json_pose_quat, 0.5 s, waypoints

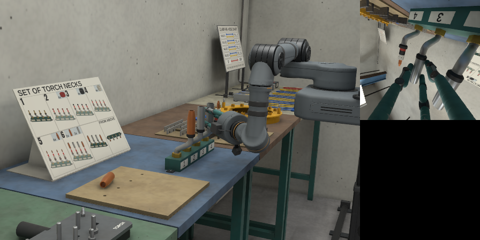R 458 114 145, 76 -65 3, 35 36 -86, 39. Base. Camera -130 1659 475, 40 -89 -21, -91 -42 3
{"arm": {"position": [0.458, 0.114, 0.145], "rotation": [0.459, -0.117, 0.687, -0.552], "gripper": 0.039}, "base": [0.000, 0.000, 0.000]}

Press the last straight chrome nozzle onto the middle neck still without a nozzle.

{"arm": {"position": [0.458, 0.115, 0.148], "rotation": [0.455, -0.117, 0.692, -0.548], "gripper": 0.030}}
